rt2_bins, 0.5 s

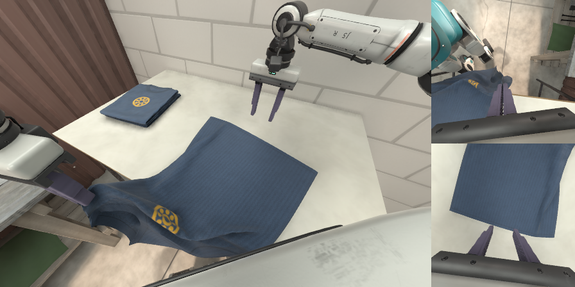R 511 -286 159, -1 0 -100, 73 68 -1, 56. L 320 216 186, -1 0 -100, 42 91 0, 3. Base. Head -14 49. Camera 146 -19 478, 64 -16 -75, -25 -97 0

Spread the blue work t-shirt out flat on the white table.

0 176 155 95 129 128 121 150 128 128 128 128 128 128 253 128 128 128 128 128
